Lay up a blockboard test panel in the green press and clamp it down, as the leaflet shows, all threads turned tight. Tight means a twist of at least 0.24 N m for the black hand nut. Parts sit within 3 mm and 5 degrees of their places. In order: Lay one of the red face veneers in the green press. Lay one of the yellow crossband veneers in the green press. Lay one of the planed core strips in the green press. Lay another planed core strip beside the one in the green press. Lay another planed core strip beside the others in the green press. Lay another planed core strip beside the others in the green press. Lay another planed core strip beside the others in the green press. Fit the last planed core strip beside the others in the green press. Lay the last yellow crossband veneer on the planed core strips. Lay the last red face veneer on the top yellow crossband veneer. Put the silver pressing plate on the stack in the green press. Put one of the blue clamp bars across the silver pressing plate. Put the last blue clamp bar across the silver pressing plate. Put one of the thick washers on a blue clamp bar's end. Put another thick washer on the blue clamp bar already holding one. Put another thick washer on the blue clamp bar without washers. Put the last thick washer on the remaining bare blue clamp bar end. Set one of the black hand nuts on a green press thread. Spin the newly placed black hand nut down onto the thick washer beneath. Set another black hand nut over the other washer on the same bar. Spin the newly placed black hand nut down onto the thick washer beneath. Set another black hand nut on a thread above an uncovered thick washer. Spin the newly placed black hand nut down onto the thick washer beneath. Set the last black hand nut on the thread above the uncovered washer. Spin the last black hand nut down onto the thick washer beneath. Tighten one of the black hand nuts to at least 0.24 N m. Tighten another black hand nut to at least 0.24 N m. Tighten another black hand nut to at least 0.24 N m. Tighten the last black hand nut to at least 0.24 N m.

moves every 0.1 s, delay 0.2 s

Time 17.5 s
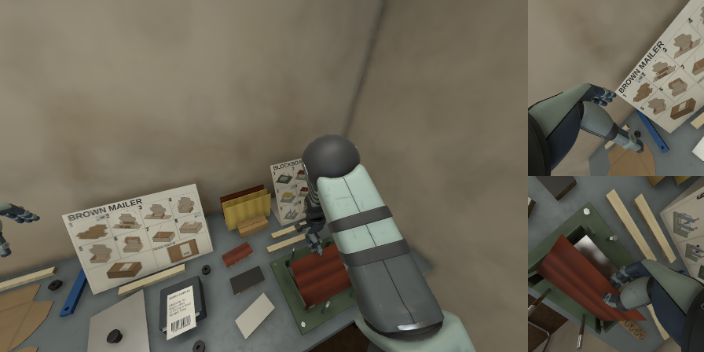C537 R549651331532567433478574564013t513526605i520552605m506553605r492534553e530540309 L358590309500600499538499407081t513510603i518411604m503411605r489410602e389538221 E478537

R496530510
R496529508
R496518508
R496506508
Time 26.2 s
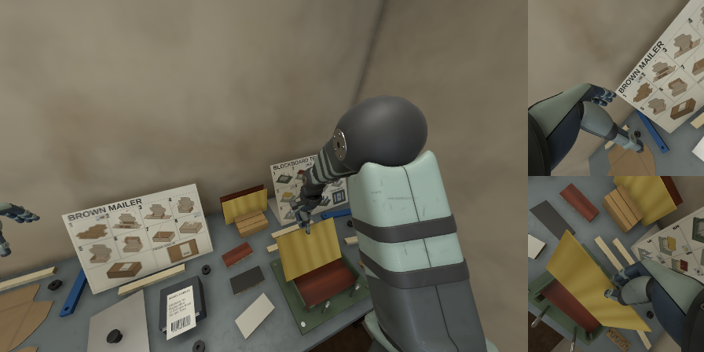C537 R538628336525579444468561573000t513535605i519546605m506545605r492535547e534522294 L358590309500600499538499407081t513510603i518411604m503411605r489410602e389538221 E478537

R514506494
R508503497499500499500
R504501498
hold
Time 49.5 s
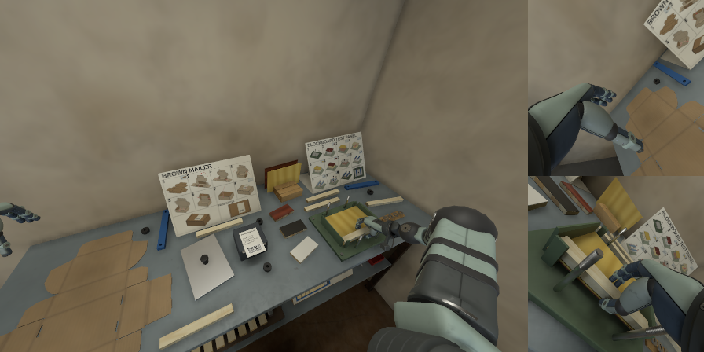C537 R609666365490598519462479590032t513517605i520561606m505561606r492534554e600575301 L357590309500600499538499407081t513510603i518411604m503411605r489410602e389538221 E478537

hold
hold
R499499498
R499498498
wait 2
R499499499
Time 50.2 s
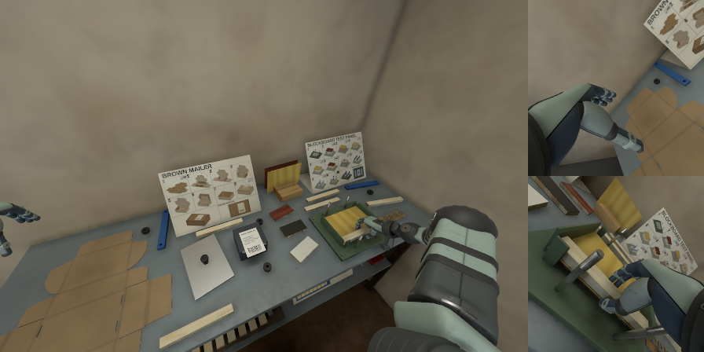C537 R609666365490598518462479590032t513517605i520561606m505561606r492534555e600574301 L357590309500600499538499407081t513510603i518411604m503411605r489410602e389538221 E478537

hold
R499493499
R500481498
R498467498499500500500t500499500i500502500m500501500
R495456497
R487455494499500499500
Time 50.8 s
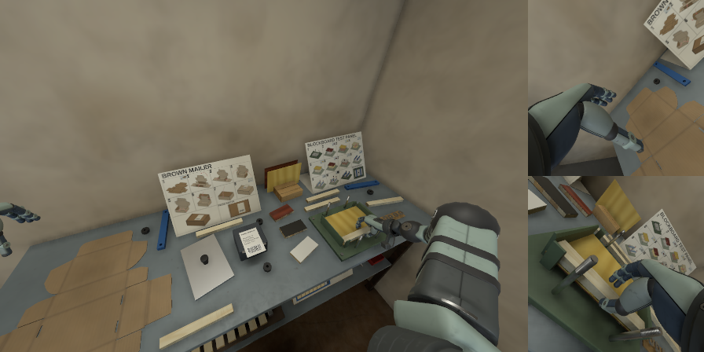C537 R609663365490598519462479590032t513517605i520561606m505561606r492534555e599571302 L357590309500600499538499407081t513510603i518411604m503411605r489410602e388538221 E478537

R478462491498500499500
R467475488498500499500
R458489485498500499500
R453499484497499498500
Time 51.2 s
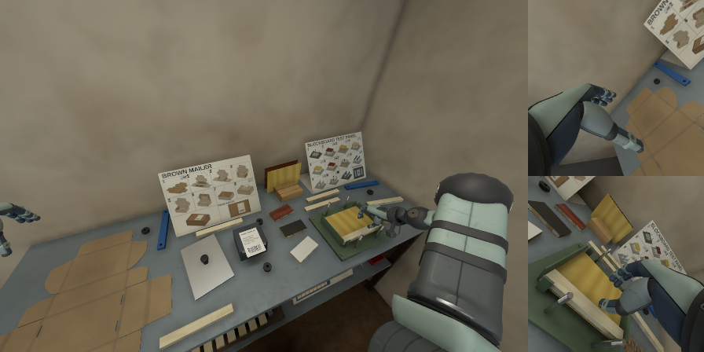C537 R603645363491598516462481591034t513516604i520563606m505562606r492534555e591553303 L357590309500600499538499407081t513510603i518411604m503411605r489410602e388538221 E478537

R451505484497499498500
R451508483497500499500
R450508483497499499500
R450508483497499499500
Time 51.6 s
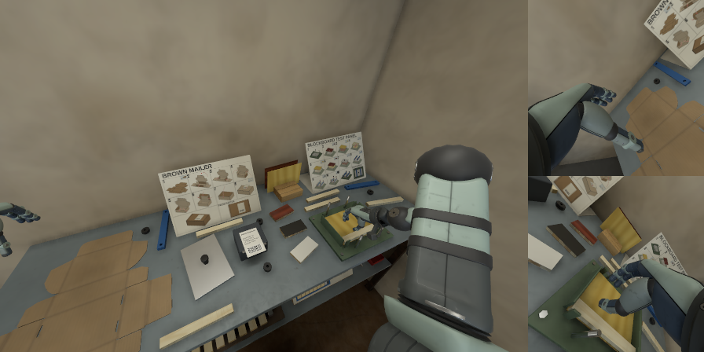C537 R586643357493599513461485591034t513516604i520563606m505562606r492534555e577542307 L358590309500600499538499407081t513510603i518411604m503411605r489410602e389538221 E478537

R450508483497500499500
R451508483498500499500
R451508483498499498500
R451507484497499498500
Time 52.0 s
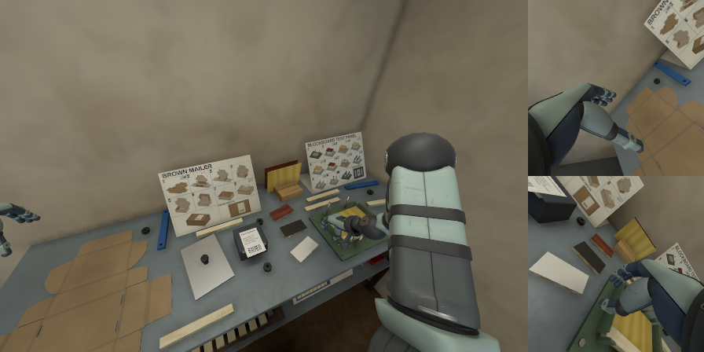C537 R561647349495600508461491592034t513516604i520563606m505562606r492534555e563538310 L358590309500600499538499407081t513510603i518411604m503411605r489410602e389538221 E478537

R451507484497500499500
R451508483498500499500
R451508483498500499500
R453508484498500499500
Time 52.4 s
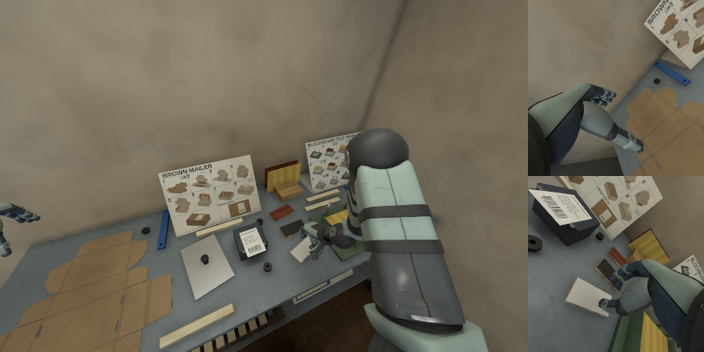C537 R539651342498600504460495591034t513516604i520563606m505562606r492534555e545537311 L358590309500600499538499407081t513510603i518411604m503411605r489410602e389538221 E478537

R455507485498500499500
R464506487498500499500
R477504492e479502490
R488502496e495500497
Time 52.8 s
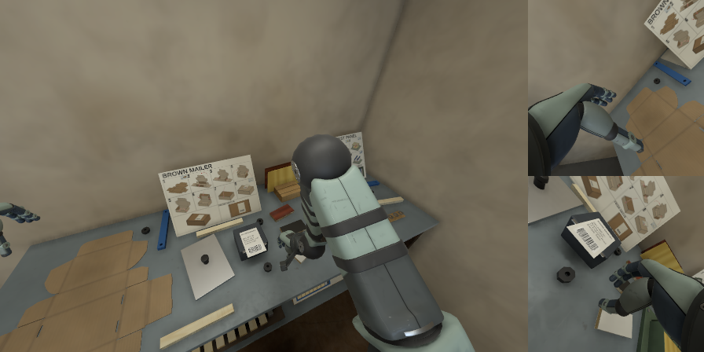C537 R518655334500600501459499591034t513516604i520563606m505562606r492534555e521538305 L358590309500600499538499407081t513510603i518411604m503411605r489410602e389538221 E478537

R495500498e498499498
R498500499e497500498
Re498500499
hold
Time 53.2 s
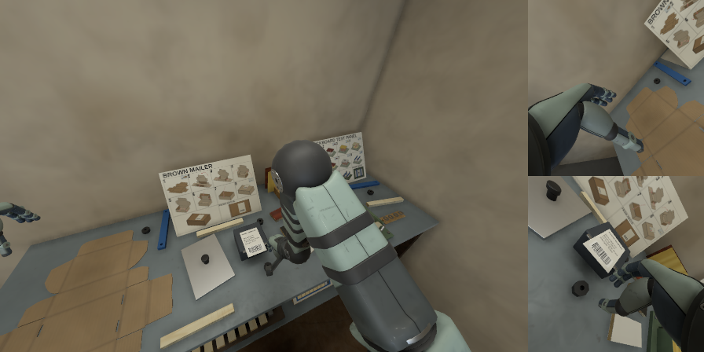C537 R510656332500600500459500591034t513516604i520563606m505562606r492534555e516539302 L358590309500600499538499407081t513510603i518411604m503411605r489410602e389538221 E478537

R501499499
hold
hold
hold
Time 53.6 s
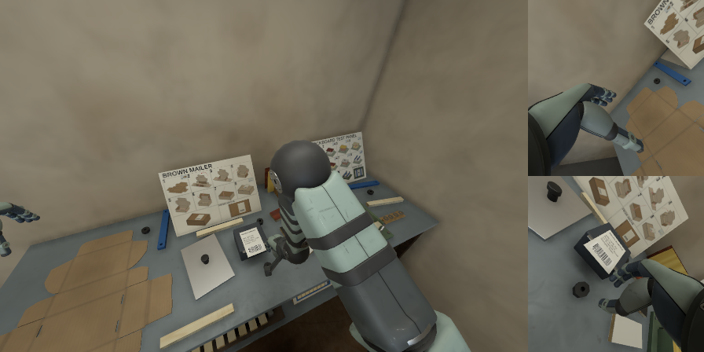C537 R510656332500600500459500591034t513516604i520563606m505562606r492534555e515538302 L358590309500600499538499407081t513510603i518411604m503411605r489410602e389538221 E478537

R503500500
R504501501
R503500500
hold
